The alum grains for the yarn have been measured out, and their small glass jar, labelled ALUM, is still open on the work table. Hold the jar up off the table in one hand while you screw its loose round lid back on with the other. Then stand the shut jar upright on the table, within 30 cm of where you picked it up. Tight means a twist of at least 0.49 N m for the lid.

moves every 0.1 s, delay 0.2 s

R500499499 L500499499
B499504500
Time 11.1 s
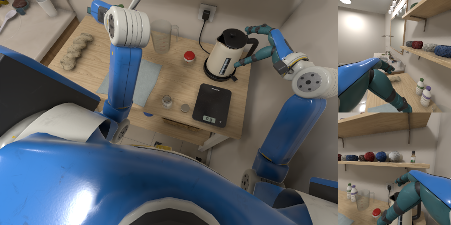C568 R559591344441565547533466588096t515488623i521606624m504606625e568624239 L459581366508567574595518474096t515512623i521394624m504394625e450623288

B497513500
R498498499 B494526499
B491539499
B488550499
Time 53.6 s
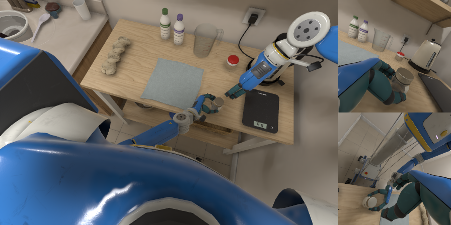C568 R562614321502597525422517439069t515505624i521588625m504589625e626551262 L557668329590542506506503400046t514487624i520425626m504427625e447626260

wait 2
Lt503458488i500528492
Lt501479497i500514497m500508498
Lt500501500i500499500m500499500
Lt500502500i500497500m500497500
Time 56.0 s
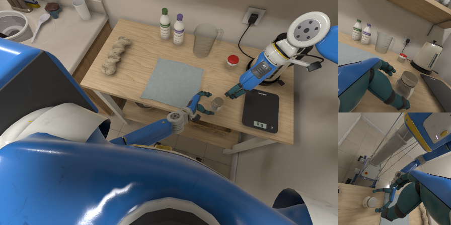C568 R562614321502597525422517439069t515505624i521588625m504589625e626551262 L545662328588547507506503400083t515502624i521404625m504404625e433625264

L469469496497500514500e463483536
L479476497498500511500e478488525
L487482498499500508500
L493488499
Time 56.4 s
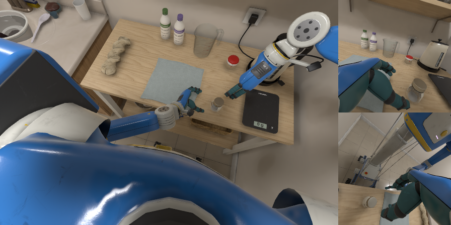C568 R563614321502597525422517439069t515505624i521588625m504589625e627551262 L533652327578562506507501400083t515502624i521404625m504404625e418619277

L497494499500500502500
L499498499
hold
hold
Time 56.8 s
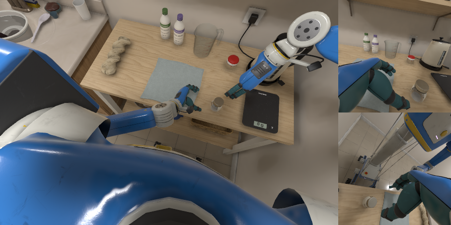C568 R562614321502597525422517439069t515505624i521588625m504589625e626551262 L532650327576565506507500400083t515502624i521404625m504404625e416618279

hold
hold
L500499499
hold
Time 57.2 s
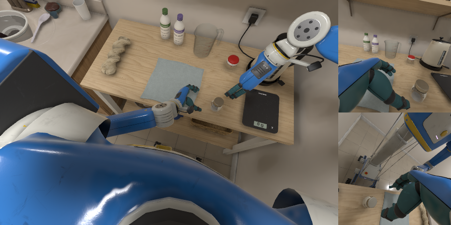C568 R562614321502597525422517439069t515505624i521588625m504589625e626551262 L532650327576565506507501400083t515502624i521404625m504404625e416618279

L500499499
L500499499
hold
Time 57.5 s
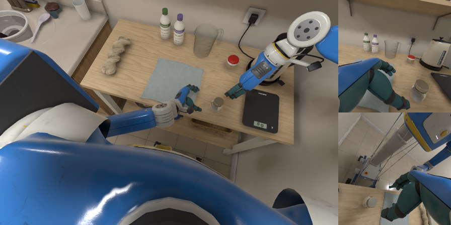C568 R562614321502597525422517439069t515505624i521588625m504589625e626551262 L532651327576565506507501400083t515502624i521404625m504404625e416618279

hold
hold
hold
hold
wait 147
done
